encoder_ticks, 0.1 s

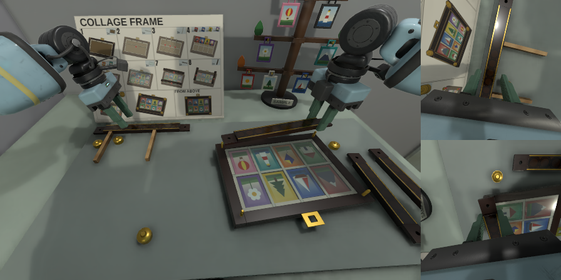R joints 136 53 -86 92 95 -100 123, 572 -329 93, 1 -1 -100, -99 -12 0, 30. L joints 128 26 -78 53 -81 92 -66, 692 200 60, -2 -30 -96, -100 6 0, 43. Torso joints 222. Base. Camera 251 -9 373, 71 -8 -70, -11 -99 0
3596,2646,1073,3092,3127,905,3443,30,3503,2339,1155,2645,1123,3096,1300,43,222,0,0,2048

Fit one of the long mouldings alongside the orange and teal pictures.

3575,2640,1069,3100,3115,924,3504,20,3502,2340,1155,2646,1123,3095,1300,43,222,0,0,2048
